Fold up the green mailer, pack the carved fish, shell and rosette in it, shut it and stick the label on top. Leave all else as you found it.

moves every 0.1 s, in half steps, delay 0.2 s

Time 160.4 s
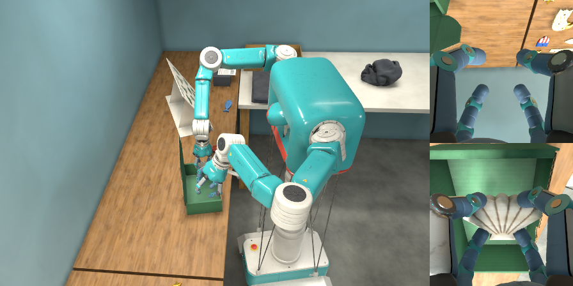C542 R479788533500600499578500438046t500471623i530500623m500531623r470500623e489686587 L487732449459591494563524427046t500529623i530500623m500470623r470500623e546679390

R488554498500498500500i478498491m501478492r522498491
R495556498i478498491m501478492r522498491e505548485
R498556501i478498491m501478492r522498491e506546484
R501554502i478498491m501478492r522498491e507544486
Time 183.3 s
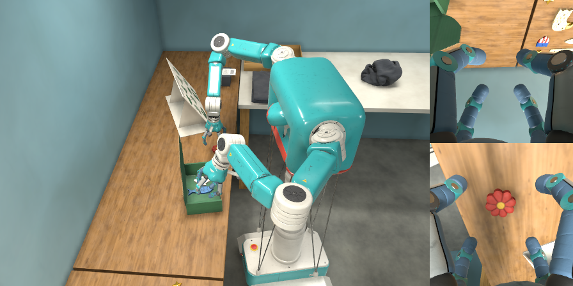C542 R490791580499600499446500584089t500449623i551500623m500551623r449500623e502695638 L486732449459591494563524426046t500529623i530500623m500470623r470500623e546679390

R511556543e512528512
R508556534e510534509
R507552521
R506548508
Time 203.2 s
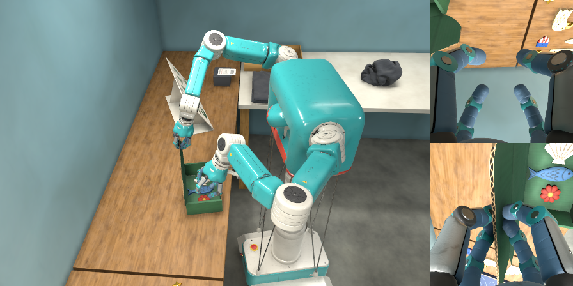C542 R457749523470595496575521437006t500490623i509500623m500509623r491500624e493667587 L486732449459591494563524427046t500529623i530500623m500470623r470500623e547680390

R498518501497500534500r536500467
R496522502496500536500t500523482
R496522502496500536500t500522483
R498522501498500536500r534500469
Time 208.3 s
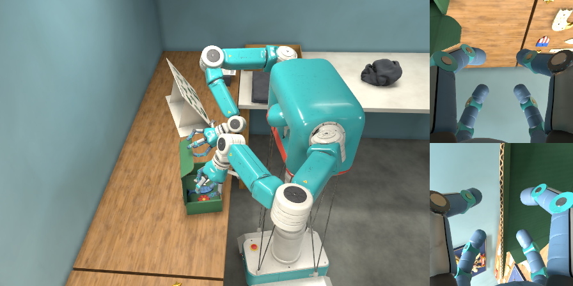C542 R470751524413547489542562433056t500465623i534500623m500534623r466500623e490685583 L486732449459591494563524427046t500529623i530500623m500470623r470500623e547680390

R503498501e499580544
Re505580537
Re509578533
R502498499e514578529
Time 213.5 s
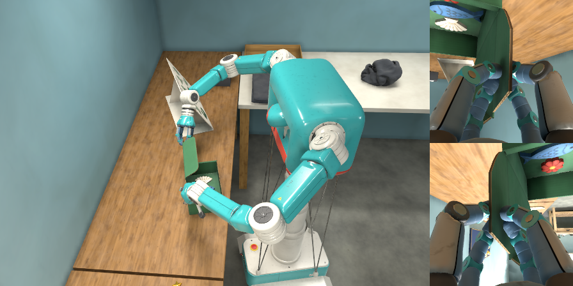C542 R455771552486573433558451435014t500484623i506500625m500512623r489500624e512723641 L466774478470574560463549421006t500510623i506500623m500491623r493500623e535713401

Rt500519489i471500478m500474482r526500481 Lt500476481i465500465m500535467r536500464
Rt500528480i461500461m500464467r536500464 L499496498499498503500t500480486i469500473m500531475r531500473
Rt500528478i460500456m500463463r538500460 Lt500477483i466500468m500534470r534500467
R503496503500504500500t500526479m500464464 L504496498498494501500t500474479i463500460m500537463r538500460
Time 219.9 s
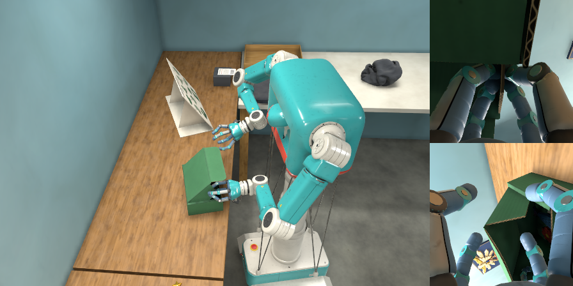C542 R494775562413546484541553426068t500460623i540500623m500541623r459500623e525742641 L488789492401504486512572432002t500508622i506500622m500493622r493500623e550760432

R474458474520494448500e443462467
R474460470511498443500
R478460462507500445500
R483462444508500451500
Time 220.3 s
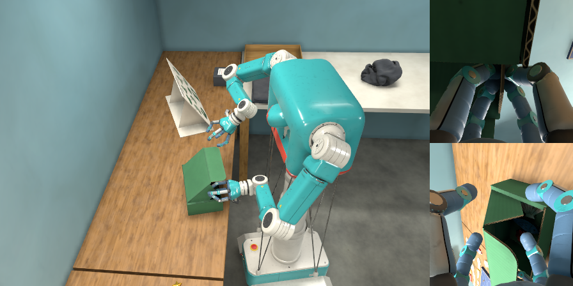C542 R488767558436576490564545437068t500460623i540500623m500541623r459500623e512733634 L488789492401504486512572432002t500508622i506500622m500493622r493500623e550760432

R494466422504500464500e441470410 Lt500478484i462499456m499535467r540499452
R508474399501500482500e436448392
R516482387e444444380
R517484385e460450378
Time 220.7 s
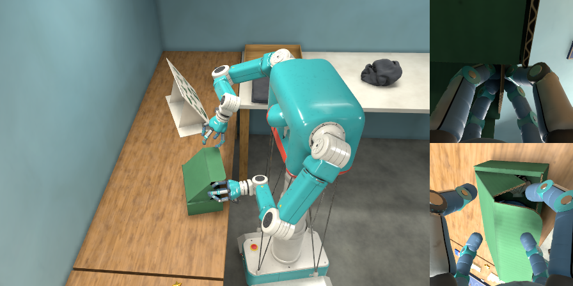C542 R487761541458591493574529439068t500460623i540500623m500541623r459500623e498724615 L488789492401504486512572432002t500508622i506500622m500493622r493500623e550760432

R517492395e478466390
R513506412 Li462499456m499534468
R511518428
R510524442 L500498500
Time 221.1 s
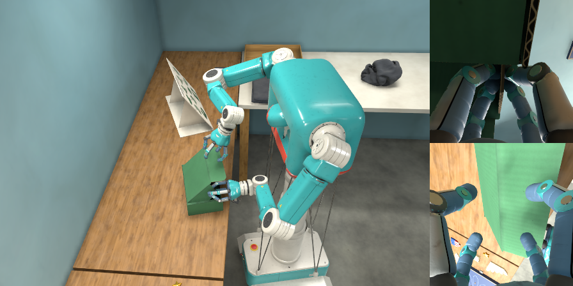C542 R490760518458591493574529439068t500460623i540500623m500541623r459500623e493717591 L488789492401504486512572432002t500508622i506500622m500493622r493500623e550760433

R508526458
R505526476
R502522490 Li462499456m499534468r540499451
hold
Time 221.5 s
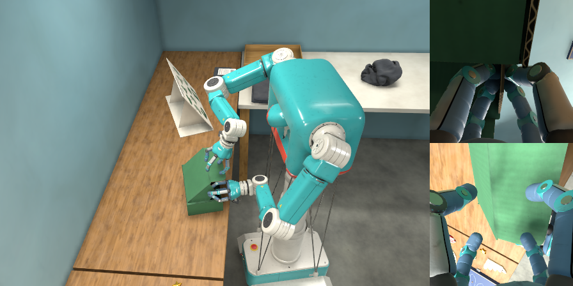C542 R492766508459591493574529439068t500460623i540500623m500541623r459500623e495720582 L488789492401504486513572432002t500508622i506500622m500493622r493500623e550760432

R502500499
hold
R503498501 Lt499479485i462499455m499534468r540499450
Li462499455m499534468r540499450
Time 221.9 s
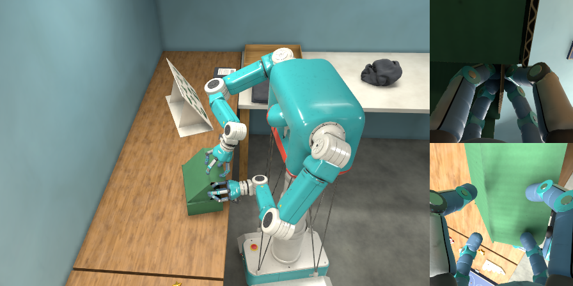C542 R492768508458591493574529439068t500460623i540500623m500541623r459500623e495721581 L488789492401504486513572432002t500508622i506500622m500493622r493500623e550760432

L503498501t500489493i475499481m499520486r527499479
L504498500t500499500i499500500m500501500r501500500
L512496502t500501500i501500500m500499500r499500500
L519494503t500502500i503500500m500497500r497500500
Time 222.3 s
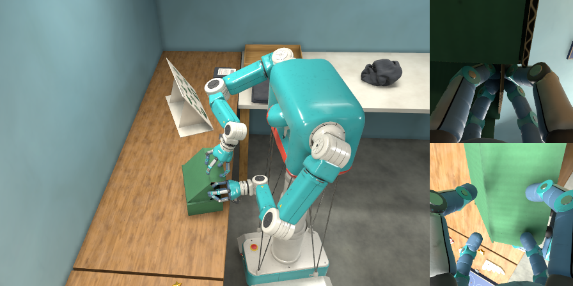C542 R492768508459591493574529439068t500460623i540500623m500541623r459500623e495721582 L488789492401504486513572432003t500509622i507500623m500492622r492500623e550760432

L529490503t500503499i503500499m500497499r497500499
L540486503t500508499i510500499m500492499r490500499
L549486497498500501500t500519500i520500499m500481500r480500499e513504490
L551484487495502498500t500524501i528500499m500471499r475500500e519502479
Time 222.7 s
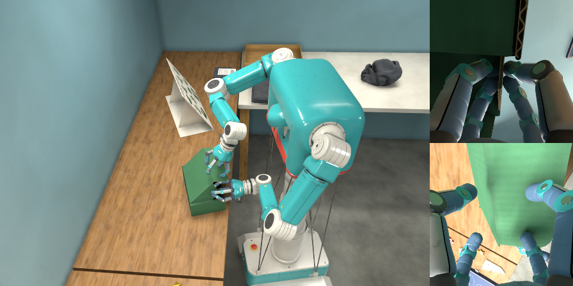C542 R492768508459591493574529439068t500460623i540500623m500541623r459500623e495721582 L494787492401504486513572432013t500513622i512500623m500487622r488500623e552761431

L542484480484506494500t500527501i528500500m500462497r473500500e530500464
L527486476469514489500t500526500i527500500m500455494r473500500e519488451
Ri501500501 L512490471456520484500t500527500i526500501m500451490r473500500e496468443
L501492471448524478500t500523500i525500500m500451486r475500500e478454442
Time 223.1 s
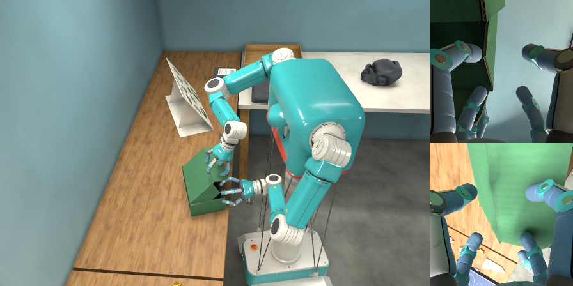C542 R492766508459591493574529439067t500460623i540500622m500540623r459500623e495720581 L503786488401508490513561421074t500544623i542500623m500457621r459500623e557760424

Rm500501501 L499494472445526477500t500514500m500460486r483500500e471446445
L499498472444526476500m500474488e470444450
Ri501500501 L498500470442526476500m500487493e471442456
L500500468442526476500m500510506e467438462
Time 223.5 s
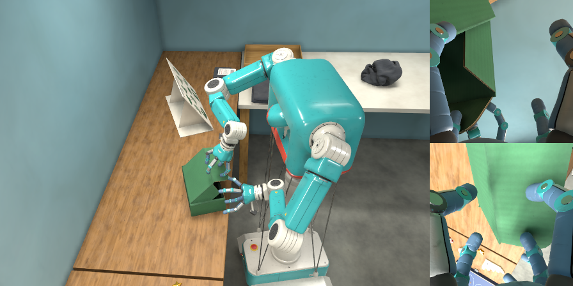C542 R492767508459591493574529439068t500460623i541500623m500541623r459500623e495721582 L502785482403523503503521402126t500567623i566500623m500413613r434500623e551749412

Ri499500500 L498498468442524476500m500519510e465436469
L497498471444524476500m500521510e465438478
L488500472457518470500m500514506
L475498476480508463500
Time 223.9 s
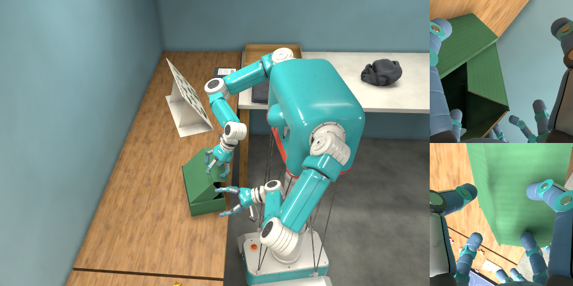C542 R492768508459591493574529439068t500460623i541500624m500541623r459500623e495721582 L502786475410543506483479404126t500567623i567500623m500426620r434500623e543735405

L459496480503496455500
L447496483520484448500
L443496483529476445500
L441496483533474443500
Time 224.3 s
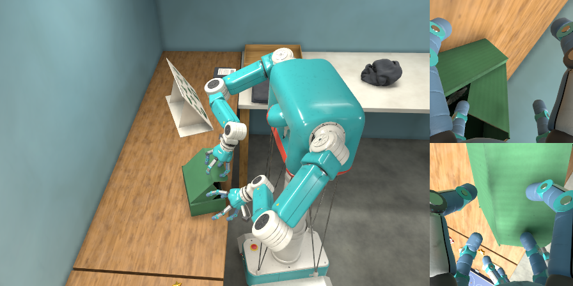C542 R492768508458591493574529439068t500460623i541500623m500541623r459500623e495721582 L494787470429570505478484404121t500567623i567500623m500432623r434500623e537720401

L438498487530476446500
L431504490527478450500
Rm500499500 L418512502522482458500
L405522511515484468500
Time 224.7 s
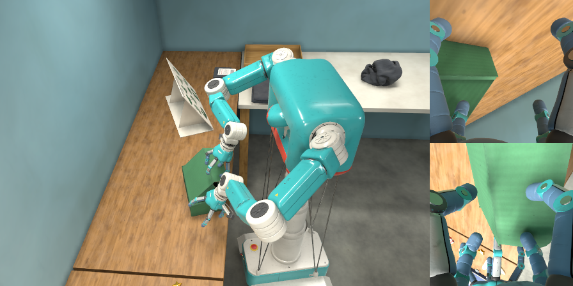C542 R492768508458591493574529439068t500460623i541500623m500541623r459500623e495721582 L479788467460591512496511401121t500567623i567500623m500433623r434500623e531708402

L406532518508488473500
L418540521506492478500
L439544525504494488500
L471548529502496495500e479536563
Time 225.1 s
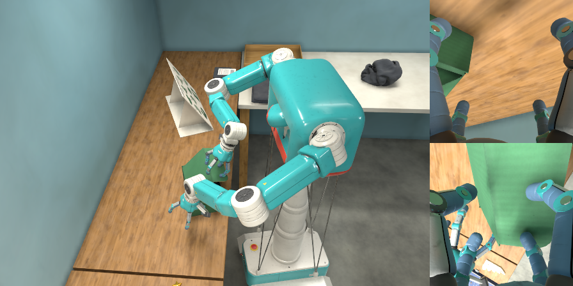C542 R492768508459591493574529439068t500460623i541500623m500541623r459500623e495721582 L459795471478596517508519402121t500567623i567500623m500433623r434500623e520712418

L490548534
L498550538
L502542530
Rm500501500 L502518514
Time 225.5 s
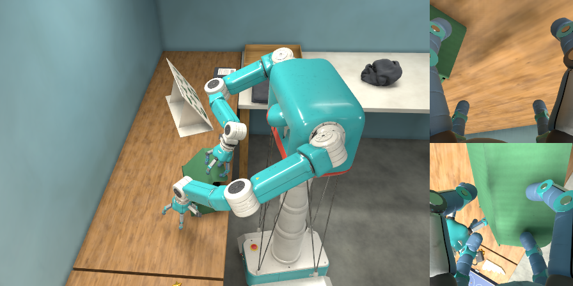C542 R492768508459591493574529439067t500460623i541500623m500540623r459500623e495720582 L455806478481596518510520403121t500567623i567500623m500433623r434500623e517720431

hold
hold
hold
Li499500501
Rm500502500
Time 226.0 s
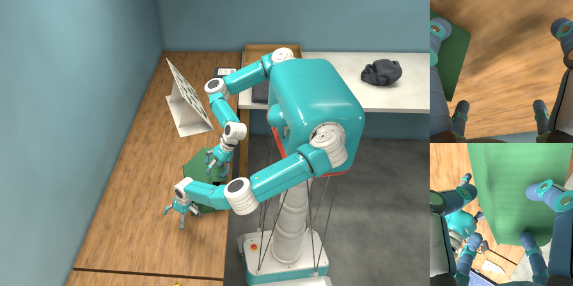C542 R492768508459591493574529439067t500460623i541500623m500540623r459500623e495720582 L455809480480596517510520402121t500567623i567500623m500433623r434500623e517722433

hold
L501496502
hold
Li499500500
hold
L504498500500498500500
R503498501500496500500 L513498499500496500500
R503498503500492500500 L522500500500496500500
R504498505501492502500 L528502499500494500500
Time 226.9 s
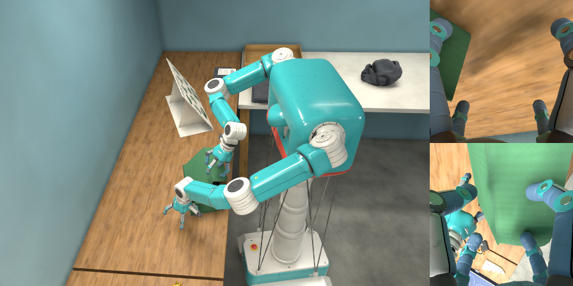C542 R492768508459591493574529439068t500460623i541500623m500541623r459500623e495720582 L455809480480596517511520403121t500567623i566500624m500433623r434500623e517722433

R504502505500494504500 L528502499500494500500i501500500
R503508503498496510500m500499500 L527500497500494500500
R503514501496498517500i501500500 L523500499
R503518501495498519500 L515500500500498500500
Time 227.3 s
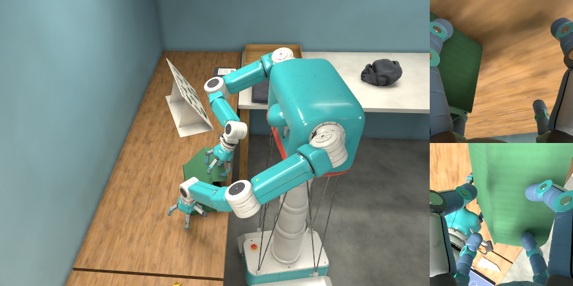C542 R492768508457590490577530443068t500460623i540500623m500541623r459500623e495721583 L461810480479596517515520403121t500567623i566500624m500433623r434500623e519721428

R503520501495500519500i502500500
R500522500496500517500
R497522499498500512500i502500500 Lm500501501
R496522500499500507500 L503498501
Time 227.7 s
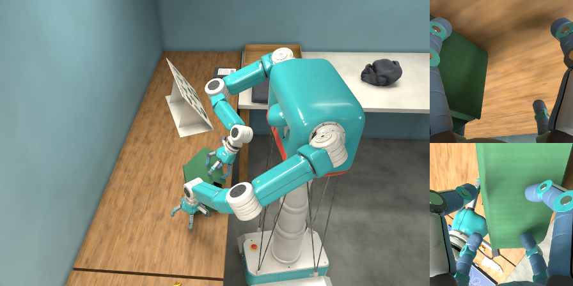C542 R492772508445583487572539443068t500460623i540500623m500541623r459500623e496723583 L463810480479596516517520404121t500567623i567500623m500432623r434500623e519721427

R496522500500500504500 Lm500502501
R491520499
R488520498501502497500m500501501
R488520498501502493500i499500500 Lm500502500
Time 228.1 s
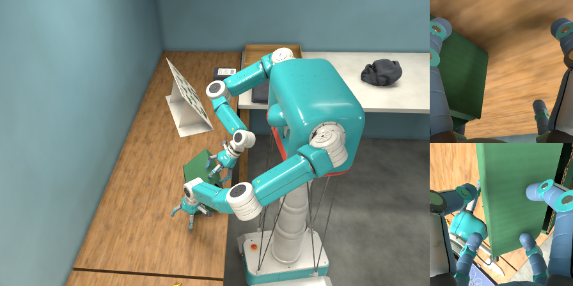C542 R491777508441580486571542443067t500460623i541500623m500540623r459500623e497725583 L463810480479596516517520404121t500567623i567500623m500432623r434500623e519721427

R487518499501502493500
R488518498502500490500 Lm500502500
R490520498502500490500
R496520500t500500499
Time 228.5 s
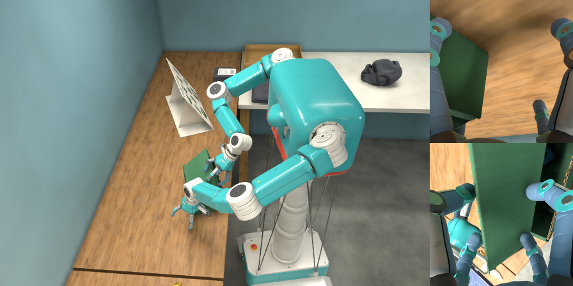C542 R489781508445583487572538443069t500459624i541500623m500542623r459500623e498726583 L463810480479596516517520404120t500567623i567500623m500434623r434500623e519721427

R503520501
R507520501500502504500m500498499
R510518502t500501500m500498500r501500501
R510516502500500500500t500504500i495500500m500494499r505500500
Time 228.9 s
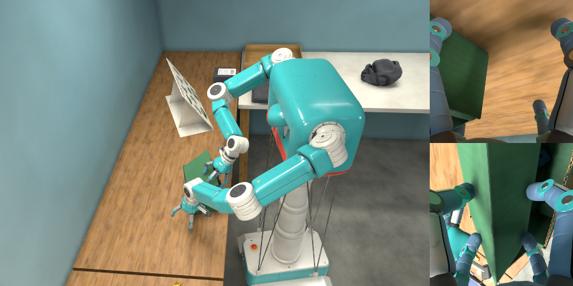C542 R489786508448584487573537443071t500458623i541500623m500542624r459500623e499729583 L463810480479596516517520404119t500567623i567500623m500434623r434500623e519721427

R510512502502500490500t500507500i490500499m500489499r510500499 Lm500500501
R510508502504500479500
R512502504507500469500m500492499r510500499
R512498504509500464500i496500499m500496499 Lm500501500
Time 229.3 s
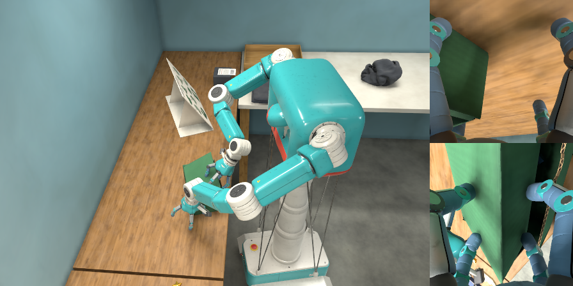C542 R491789508450586488574535443066t500460623i538500623m500539623r459500623e499730583 L463810480479596516517520404120t500567623i567500623m500433623r434500623e519721427

R510498502508500466500t500503499r507500499
R507498501504500479500t500501500i499500500m500499500r505500500 L502496499500500500500
Rt500499500i501500500m500500499r503500500
Ri501500500m500501500r502500500
